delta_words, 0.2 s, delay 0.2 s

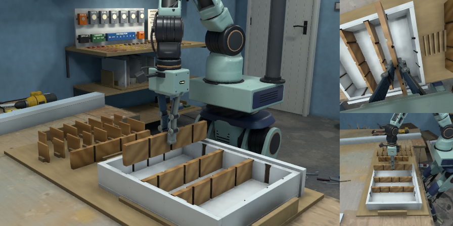R -1 346 1037, 0 100 0, -71 0 71, 12. Base. Camera 1268, 0 26 96, 100 -1 0

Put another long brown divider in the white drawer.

R left 1 down 20 tipaway 0 close 12 B500500500
